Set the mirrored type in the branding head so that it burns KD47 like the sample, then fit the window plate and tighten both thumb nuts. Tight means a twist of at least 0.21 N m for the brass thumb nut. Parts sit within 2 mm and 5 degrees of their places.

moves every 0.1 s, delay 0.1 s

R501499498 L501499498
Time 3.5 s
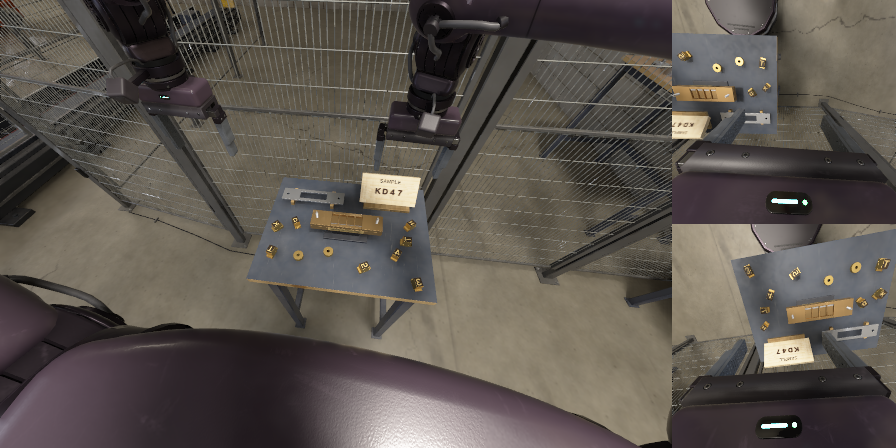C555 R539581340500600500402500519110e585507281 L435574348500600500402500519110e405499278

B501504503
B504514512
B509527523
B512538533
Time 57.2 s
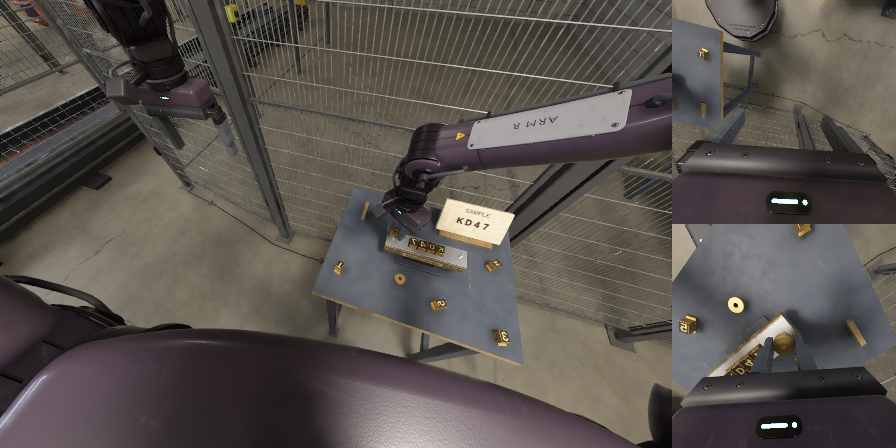C555 R544632333500600500441501581029e586518287 L435574348500600500402500519110e404499279

R501503499e502508503
R501504498
R500504499
R500504499
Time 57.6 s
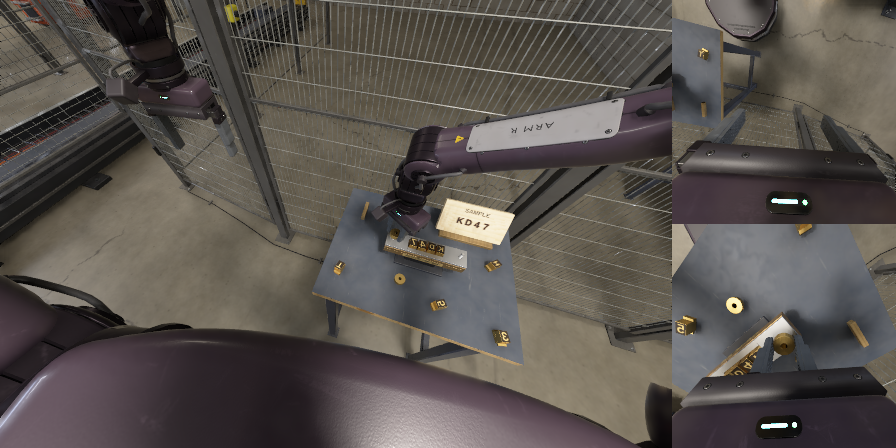C555 R544634333500600500441500581029e587520288 L435574348500600500402500519110e404499278

R501504498
R501504498
R501503498
hold
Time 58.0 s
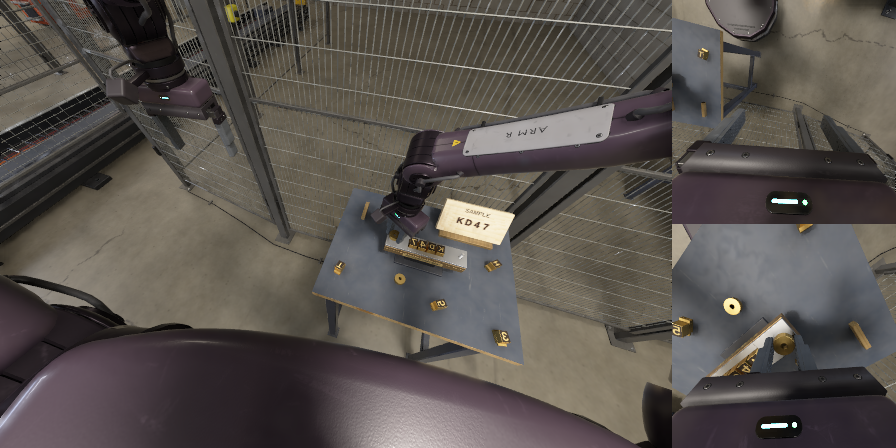C555 R544636333500600500441500581029e587522288 L435574348500600500402500519110e404499278

hold
R501501498500523500500e508515502
R501501498500547500500
R501501498500556500500
R501501498500557500500
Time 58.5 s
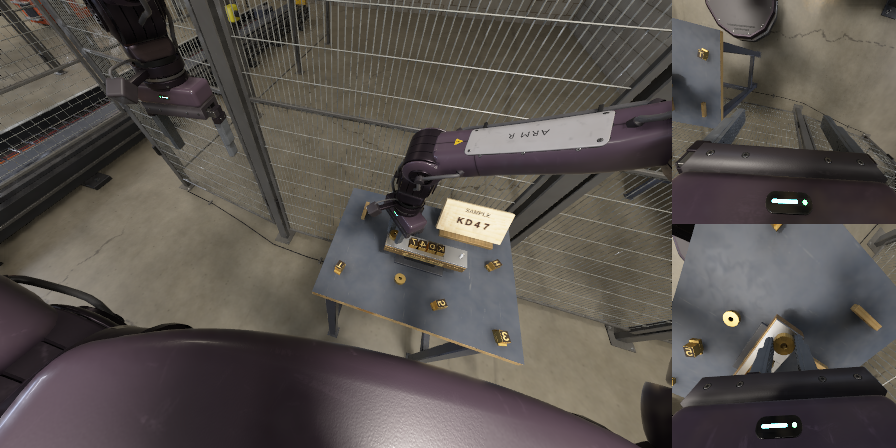C555 R544635333500600500471500596029e590526288 L435574348500600500402500519110e405499278

R501501499500556500500
R501501499500556500500
R501501499500557500500
R501501499500557500500e504512501
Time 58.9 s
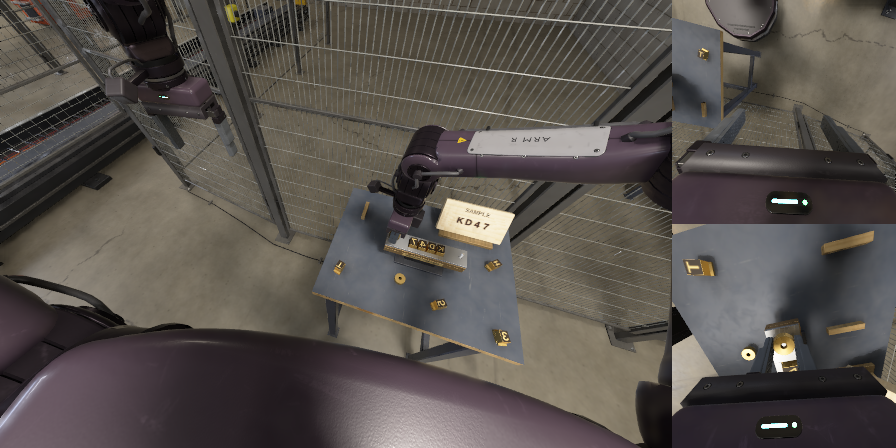C555 R544636333500600499553500585029e594533289 L435574348500600500402500519110e405499279

R501501499500557500500
R501501499500557500500
R501501499501557500500
R501501499500557500500e502508500
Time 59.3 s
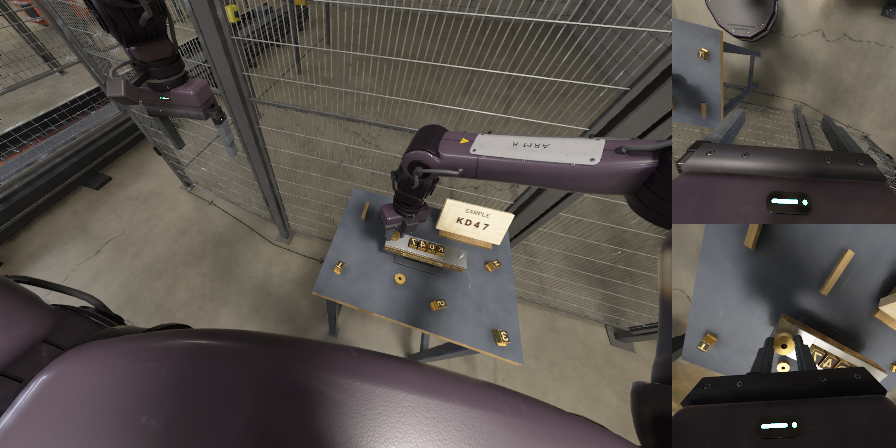C555 R544636333500600499599500515029e597539289 L435574348500600500402500519110e404499279

R501501499500557500500e497496501
R501501499500557500500
R501501499500557500500e498499501
R501501499500556500500
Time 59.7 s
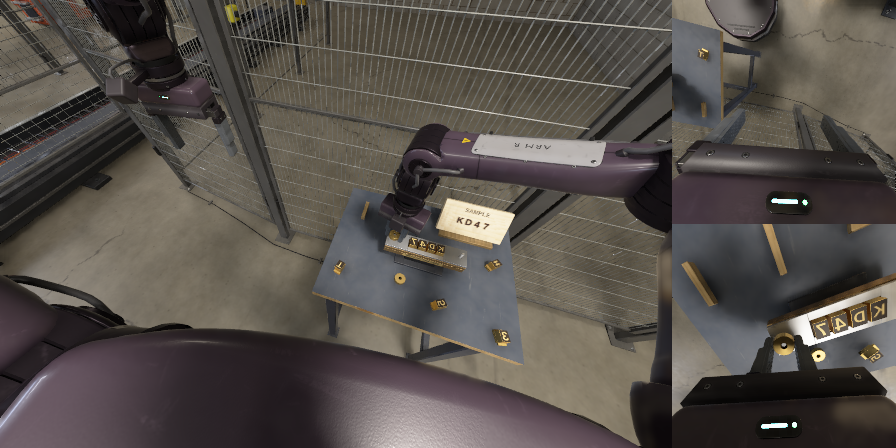C555 R544636333500600500576500435029e597540289 L435574348500600500402500519110e405499279

R501501499500556500500e497502502
R502501499500557500500e499501501
R502501499500557500500e496499502
R502501499500556500500e498500501
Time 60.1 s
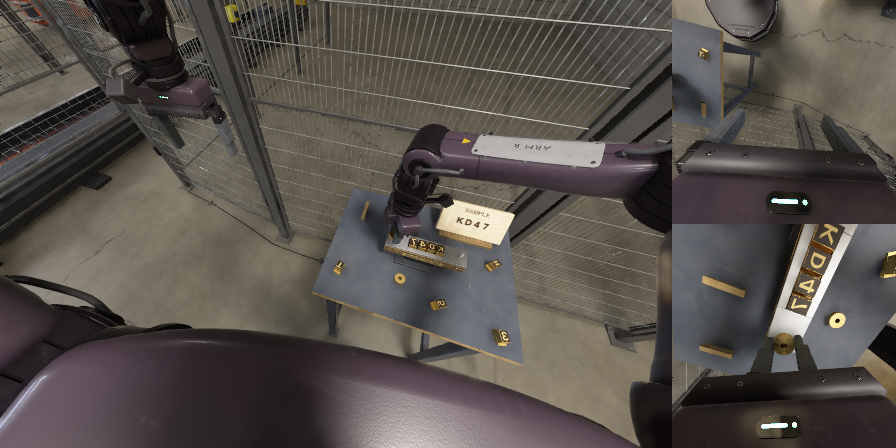C555 R544636333500600500500500400029e597540289 L435574348500600500402500519110e405499279

R502501499500556500500e496500502
R502501498500556500500e497503502
R501501498500556500500e497502502
R501501498500557500510e497502502
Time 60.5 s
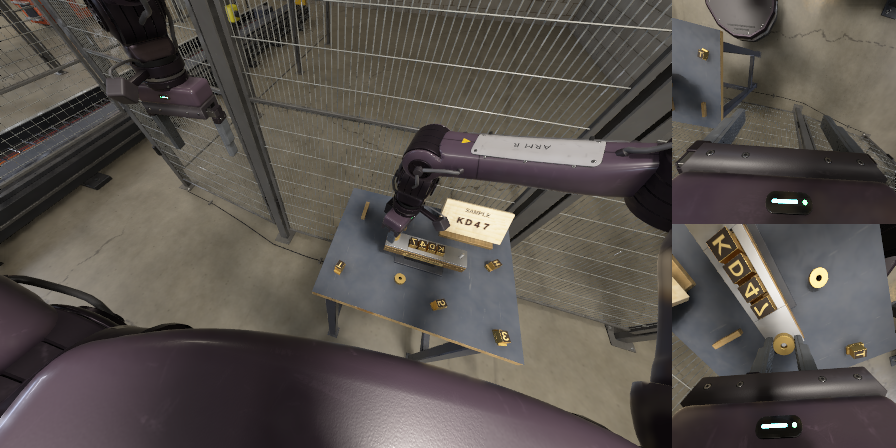C555 R544636333500600501425500434029e597539289 L435574348500600500402500519110e405499279

R501501498500557500500
R501501498500552500500
R501501498500532500500
R501501498500512500500
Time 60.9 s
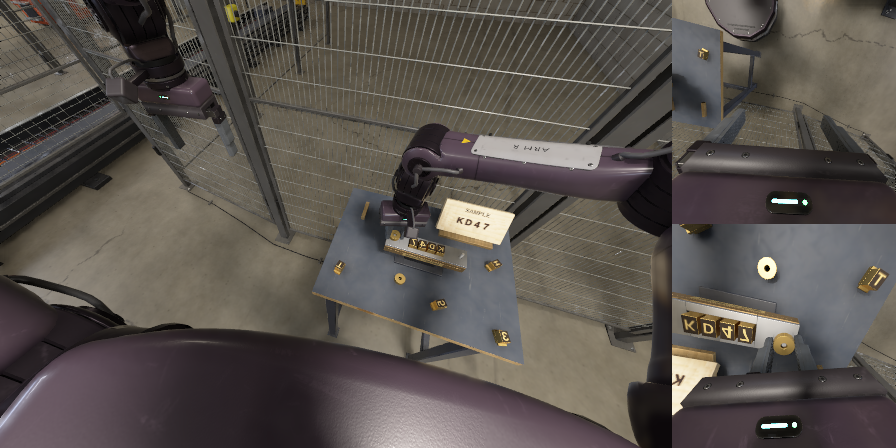C555 R544636333501600500401501511029e597542288 L435574348500600500402500519110e404499278

hold
hold
hold
hold
R501499499500475500500e497492501
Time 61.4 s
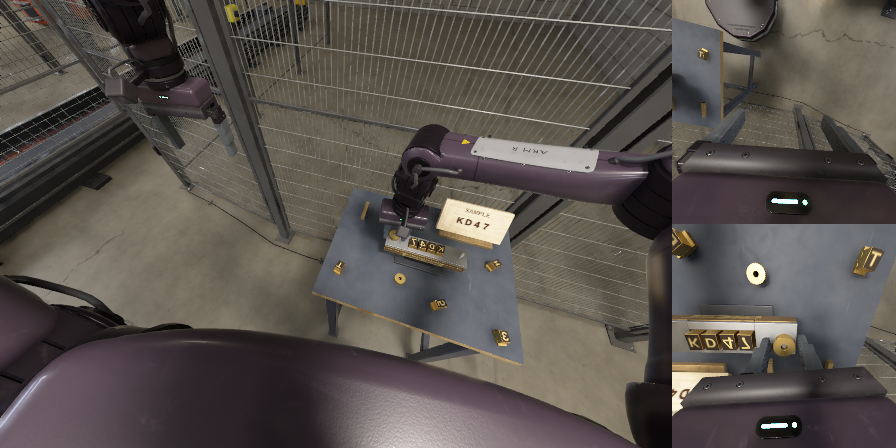C555 R544636333501600500402501522039e598543288 L435574348500600500402500519110e404499278

R501500499500450500500
R500499499500442500500e493486502
R500499499500441500500
R501499499500441500500
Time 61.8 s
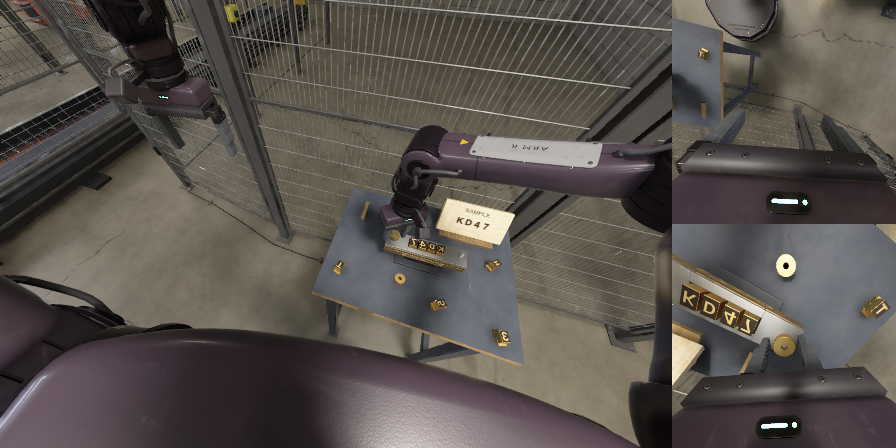C555 R544636333501600500407501463039e596539289 L435574348500600500402500519110e404499278

R501500498500441500500e493487501
R501499499500442500500
R501499499500442500500
R501499498500442500500e490485501
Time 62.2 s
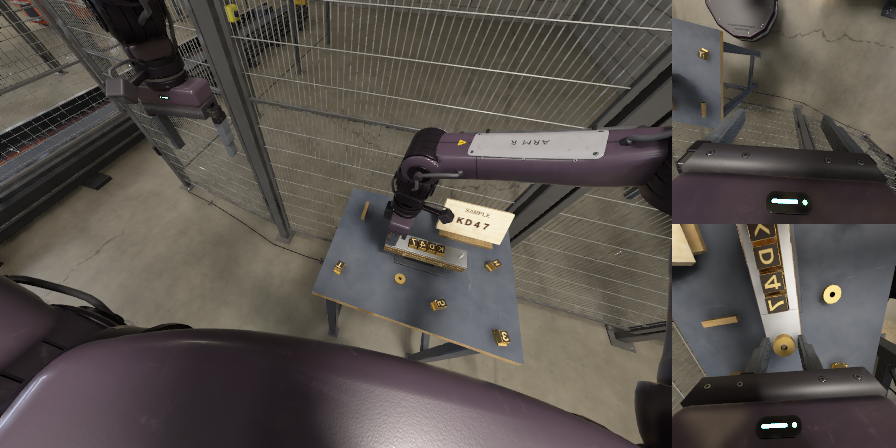C555 R544636333500600500471500404039e594533289 L435574348500600500402500519110e404499278

R500499498500441500500
R500499499500441500500e493492501
R501500499500441500500
R501500499500442500500e498500501
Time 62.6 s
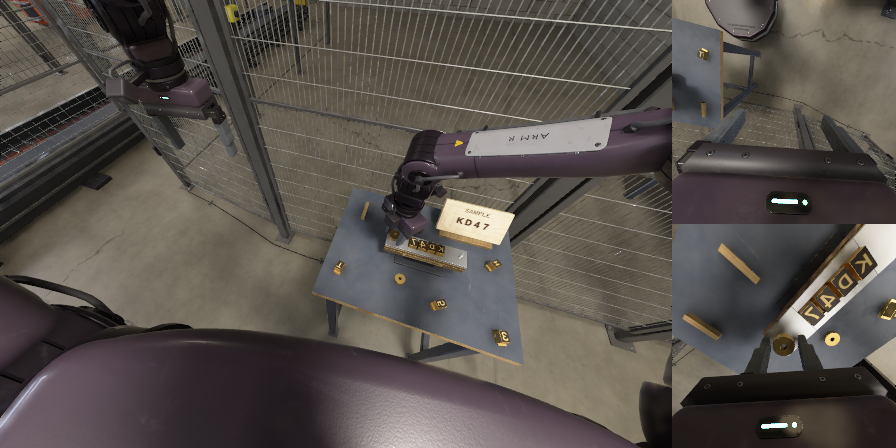C555 R544636333500600500557500418039e591527289 L435574348500600500402500519110e404499279

R501499499500442500500e501504501
R501499499500442501500e499502501
R501499499500441500500e499502501
R501499498500441500500e499502501
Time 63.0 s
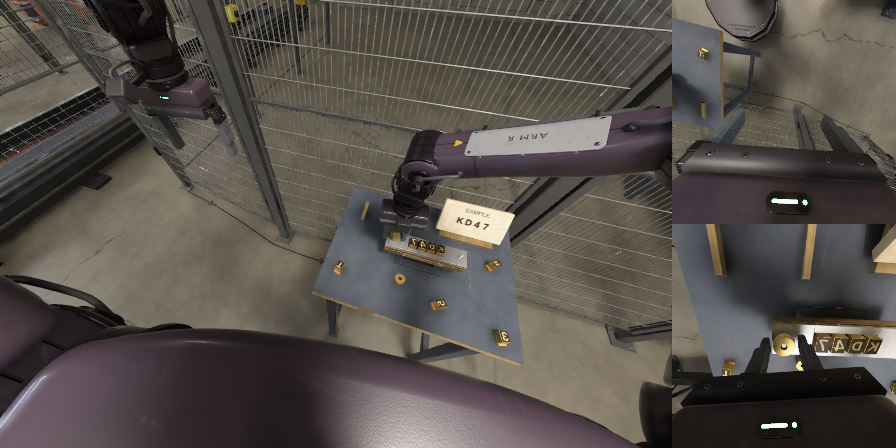C555 R544636333500600500600500492039e590527289 L435574348500600500402500519110e404499278

R501500498500441500500e498500501
R501500499500442500500e499501501
R501499499500442500500e500503501
R501499499500441500500e499502501
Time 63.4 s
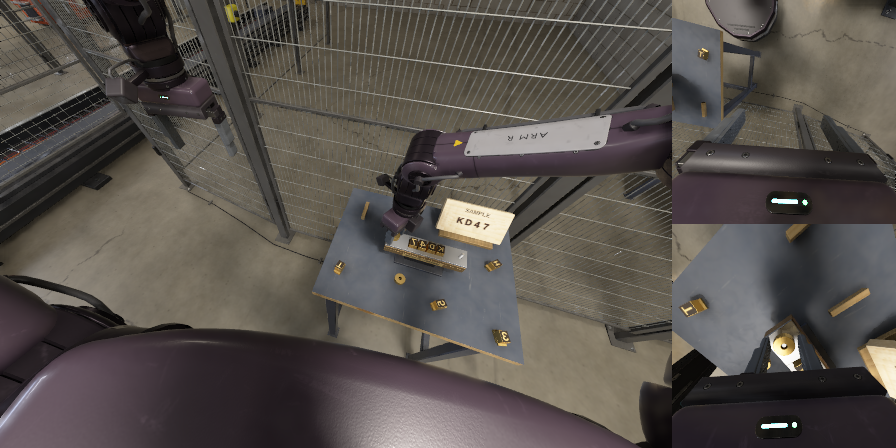C555 R544636333500600500568500573039e590527289 L435574348500600500402500519110e404499278

R501500499500441501500e499502501
R500500499500442501500e497501502
R501499498500442500461e498499501
R501499498500441500500
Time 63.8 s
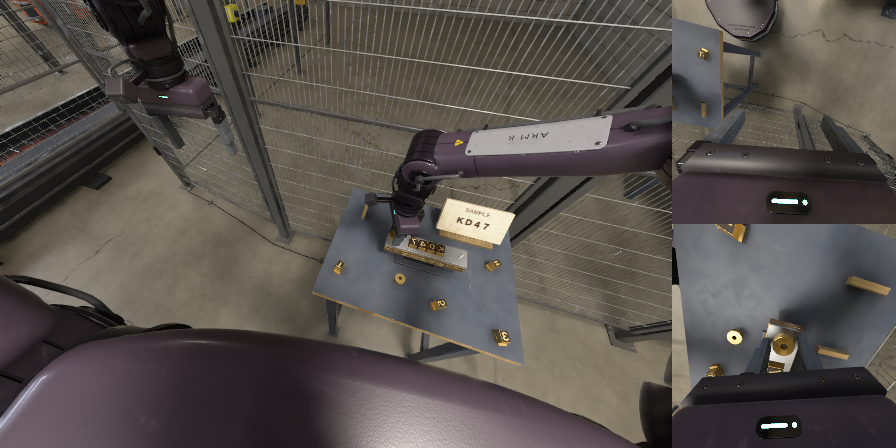C555 R544636333500600500486500599039e590527289 L435574348500600500402500519110e404498278

R501499499500445500500
R500499499500466500500
R500499499500488500500
R501500498
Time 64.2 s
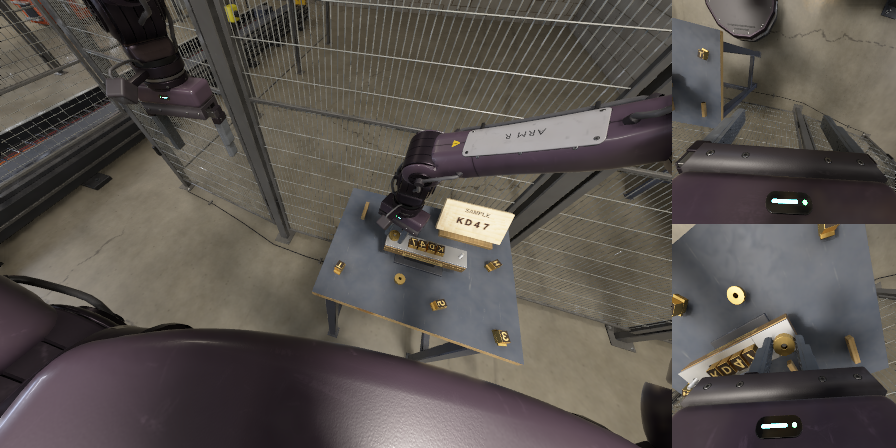C555 R544636333500600500423501564030e587523289 L435574348500600500402500519110e404499278

hold
hold
hold
R501500498500525500500
R501500498500550500500
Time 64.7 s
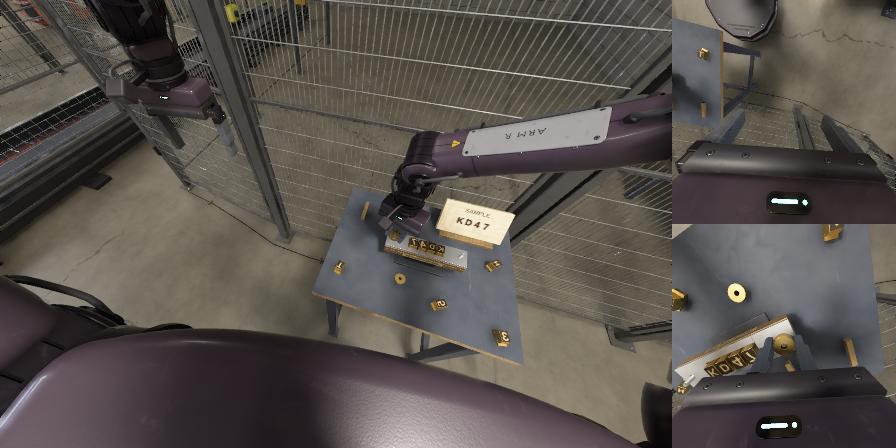C555 R544636333500600500422501563029e587523289 L435574348500600500402500519110e404499278

R501500498500558500500
R501500498500559500500
R501500498500559500500
R501500499500559500500
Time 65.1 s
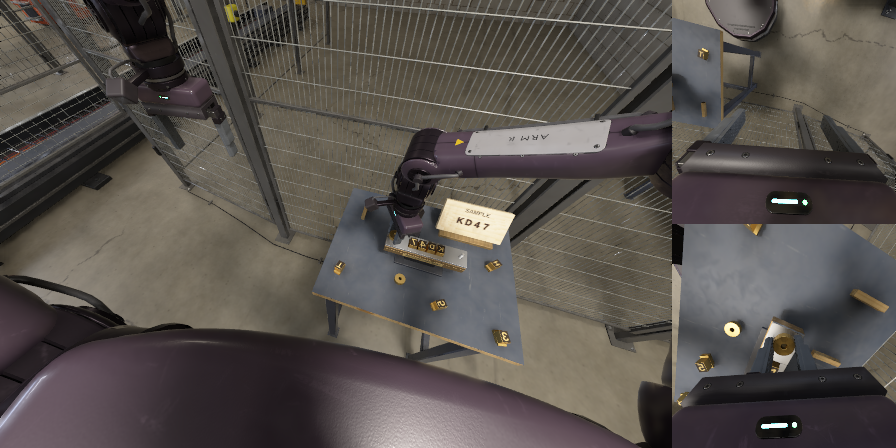C555 R544636333500600499492501600029e592530289 L435574348500600500402500519110e404499278

R501500499500559500500
R501500499500559500500e503512501
R501500499500559500500
R501500499500559500500
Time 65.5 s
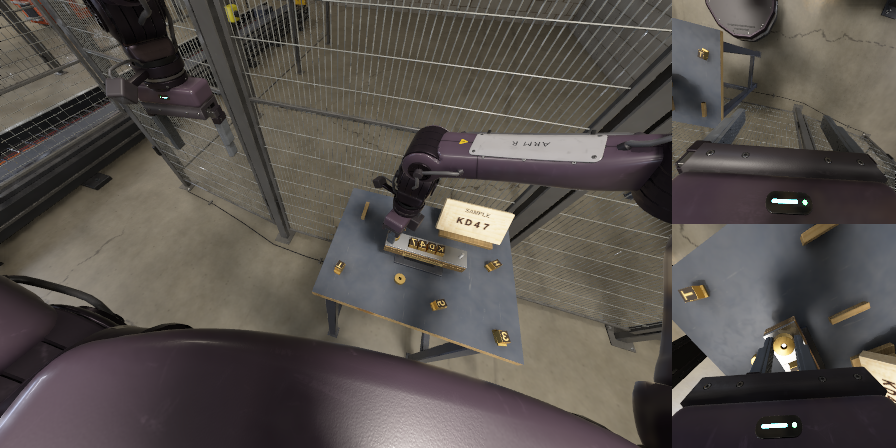C555 R544636333500600499573501568029e595536289 L435574348500600500402500519110e404499278

R501500499500559500500e501510501
R501500499500558500500e499503501
R501500499500558500500e499502501
R501500499500559500500e497503502
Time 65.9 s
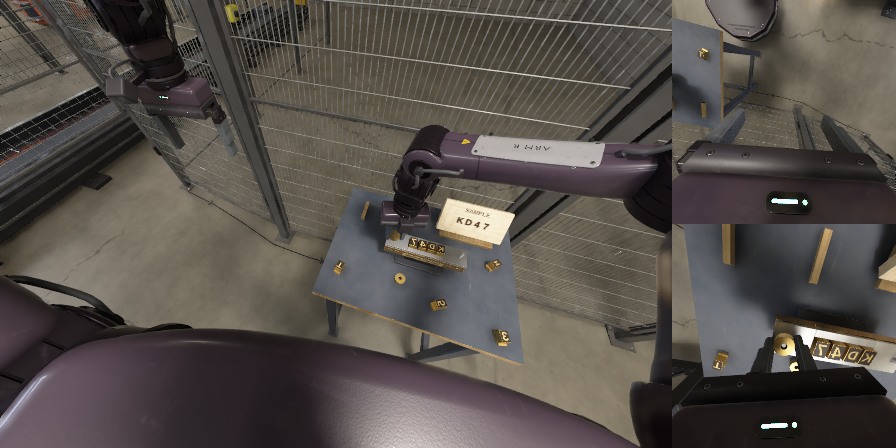C555 R544636333499600500600501496029e597540288 L435574348500600500402500519110e404499278

R501500499500559500500e497502502
R501500499500559500500e496499502
R501500499500559500500e496499502
R502500499500558500500e499503501
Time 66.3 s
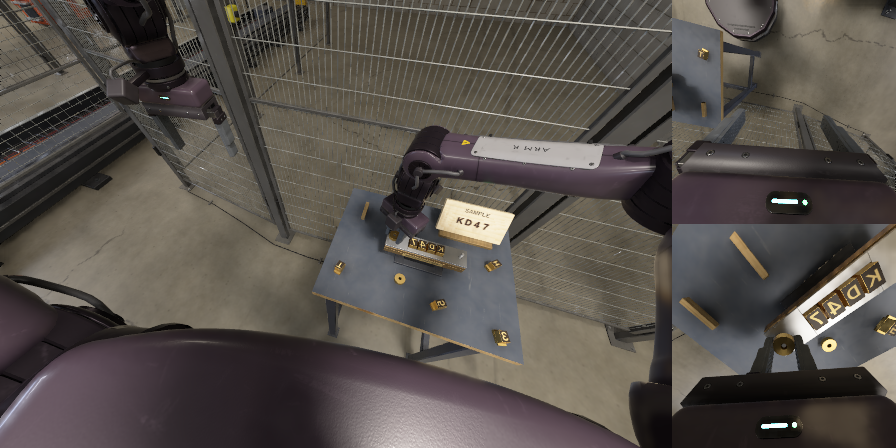C555 R544637333500600500550501414029e597540289 L435574348500600500402500519110e404499279

R502500499500559500500e499503501
R502500499500559500500e497502502
R502500499500559500500e496498502
R502500498500559500500e496500502
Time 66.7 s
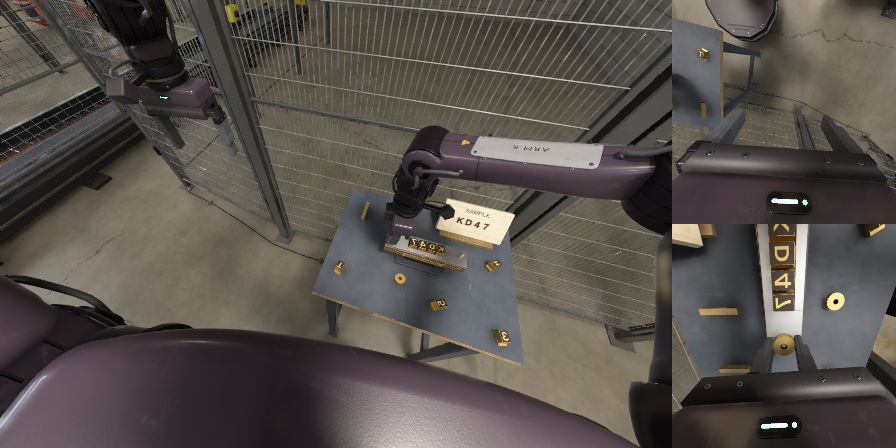C555 R544637333500600501464500407029e597540289 L435574348500600500402500519110e405499279

R501500498500559500500e498499501
R501500498500558500510e499502501
R501500498500558500500
R501500498500555500500e501511501
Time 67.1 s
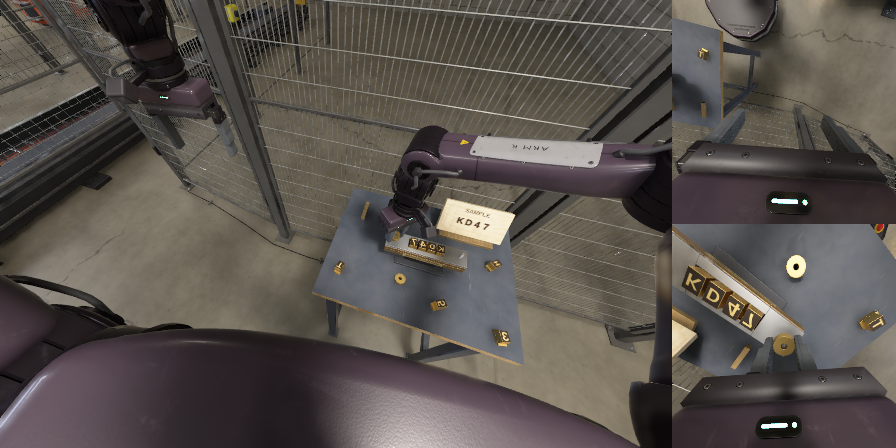C555 R544636333501600500405501469029e597540288 L435574348500600500402500519110e405499278

R501500498500534500500
R501500499500512501500
hold
R500499499
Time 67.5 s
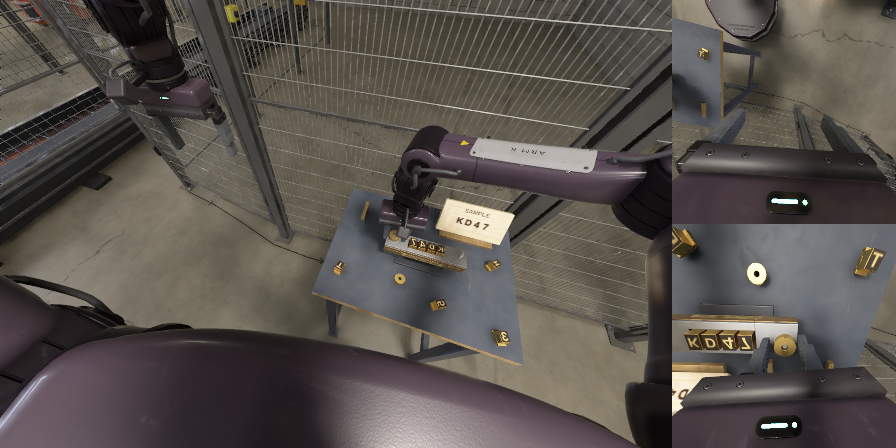C555 R544637333500600500402500522039e598543288 L435574348500600500402500519110e404499278

hold
hold
hold
R501499499500475500500
R501499499500450500500
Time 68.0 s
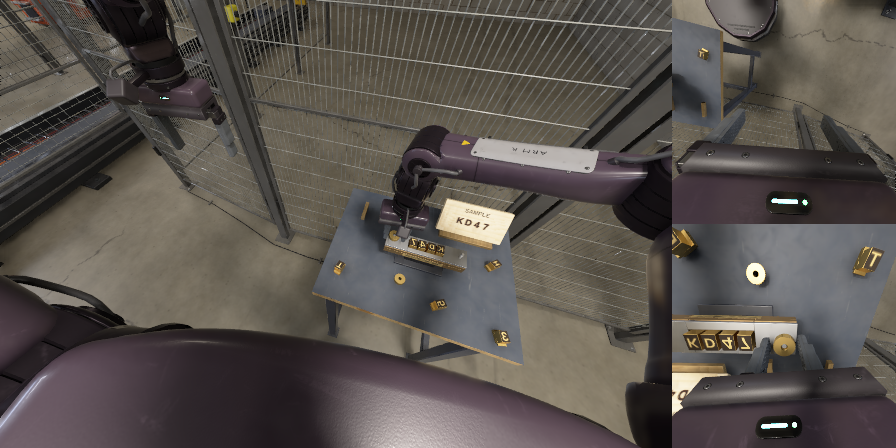C555 R544637333500600500401500517039e598543288 L435574348500600500402500519110e404499278

R500499499500442500500e493485502
R501500498501442500500
R501499499501441500500
R501500498500441500500e491486502
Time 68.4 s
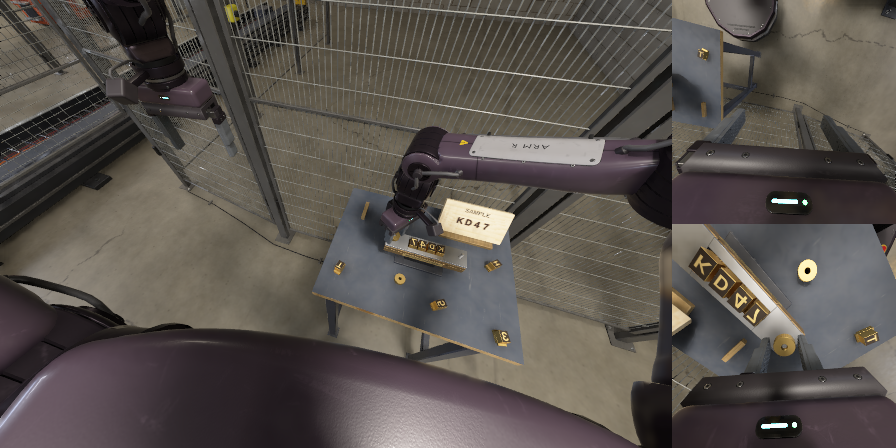C555 R544637333500600500424500435039e596538289 L435574348500600500402500519110e404499278

R501499499500441500500
R500499499500442500500
R500499499500442500500
R501499498500441500500e489485501
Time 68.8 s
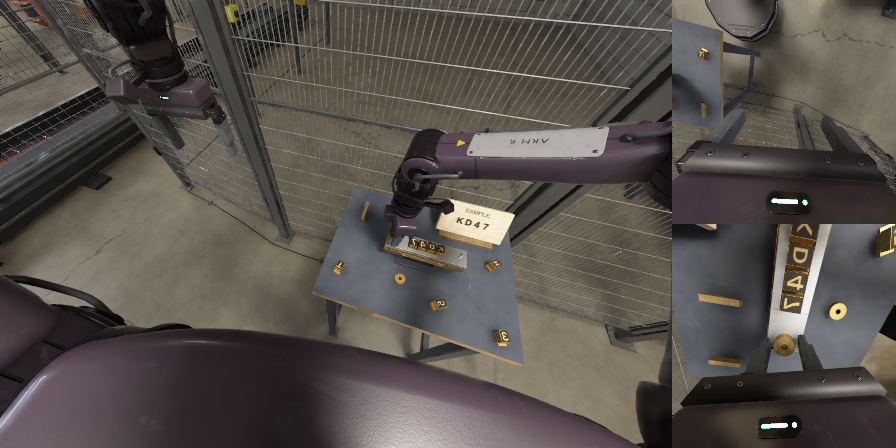C555 R544637333500600500503500400039e593532289 L435574348500600500402500519110e404499278

R501499498500441500500
R501499499501441500500e494495501
R501500499500442500500e501504501
R501500499500442500500e502506501
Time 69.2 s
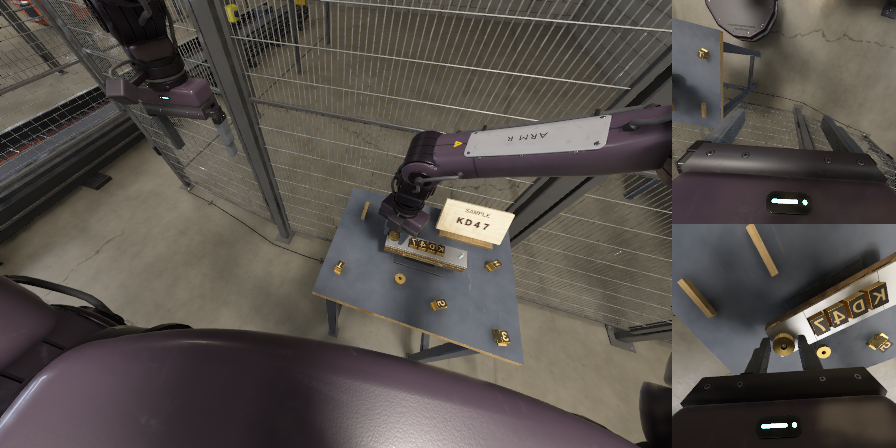C555 R544637333500600500580500441039e590526289 L435574348500600500402500519110e405499279

R501500499500442501500
R501499498500441501500e498500501
R501499499500441500500e500503501
R501499499500442500500e498502502
